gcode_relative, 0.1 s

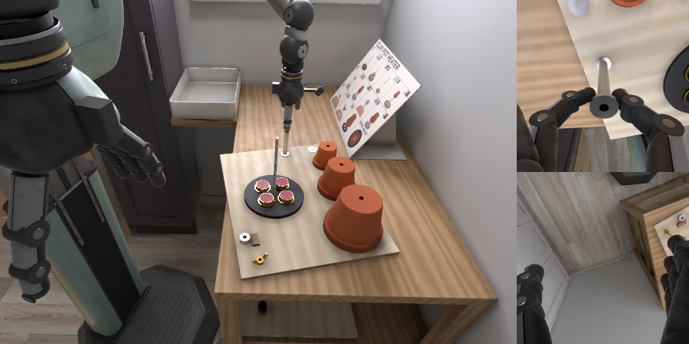R 375 -279 410, 0 0 -100, 0 100 0, 126, tips 0 -75 145, 23 74 147, 0 74 147, -23 74 147. L 426 407 129, 0 0 -100, 14 -99 0, 16, tips 0 18 145, 23 -99 132, 0 -15 147, -23 -103 129. Base. Camera 587 -430 642, -22 73 -64, 95 30 1

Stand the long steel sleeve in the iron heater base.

T2 G91 G1 X0.0 Y0.0 Z0.0 A0.0 B0.0 C0.0 S0.0
T2 M100 (thumb) 0.0 -1.6 0.0
